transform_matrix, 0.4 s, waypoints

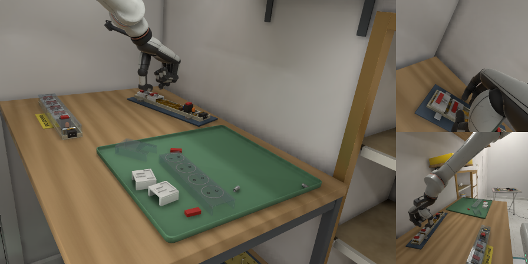R 685 234 50, 0 0 -100, 97 26 0, 14, tips 24 41 155, 25 92 157, 9 62 105, -14 58 93, -31 56 84. Camera 207 -762 365, 51 77 -38, 85 -53 8
matrix: -0.260 0.966 0.002 0.685 0.966 0.260 0.004 0.234 0.003 0.003 -1.000 0.050; gripper: 0.014; thumb: 0.024 0.041 0.155; index: 0.025 0.092 0.157; middle: 0.009 0.062 0.105; ring: -0.014 0.058 0.093; little: -0.031 0.056 0.084

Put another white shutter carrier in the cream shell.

matrix: -0.260 0.966 0.000 0.690 0.966 0.260 0.004 0.217 0.004 0.001 -1.000 0.062; index: 0.025 0.091 0.157; ring: -0.014 0.057 0.094; little: -0.030 0.056 0.085
